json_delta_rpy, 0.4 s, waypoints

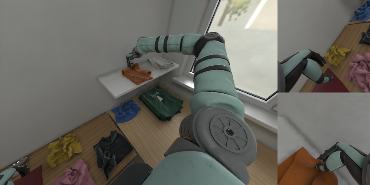R 582 -407 1244, 16 0 -99, 99 1 16, 5, tips 14 23 106, 21 39 105, 3 42 106. L 373 241 1054, 0 0 -100, -98 20 0, 36, tips 13 -15 104, 17 -64 105, 3 -63 105. Base. Head -40 40. Camera 65 -55 1533, 58 -49 -65, -64 -77 1

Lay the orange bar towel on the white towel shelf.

{"right": {"position": {"x": 6.5, "y": -0.6, "z": -1.6}, "rotation": {"roll": -0.2, "pitch": -0.5, "yaw": 0.0}, "grip": 0.02, "thumb": {"thumb_x": 0.0, "thumb_y": 21.7, "thumb_z": -7.1}, "index": {"index_x": -4.5, "index_y": -9.0, "index_z": -4.7}, "middle": {"middle_x": 0.3, "middle_y": -6.4, "middle_z": -4.0}}, "left": {"position": {"x": -0.3, "y": -0.6, "z": 0.0}, "rotation": {"roll": -0.3, "pitch": 0.0, "yaw": 0.4}, "thumb": {"thumb_x": 0.1, "thumb_y": 0.1, "thumb_z": 0.0}, "middle": {"middle_x": 0.0, "middle_y": -0.1, "middle_z": 0.0}}, "base": {"forward": 0.2, "left": -0.3, "turn_left": 0.0}, "head": {"pan": 0.1, "tilt": 0.0}}
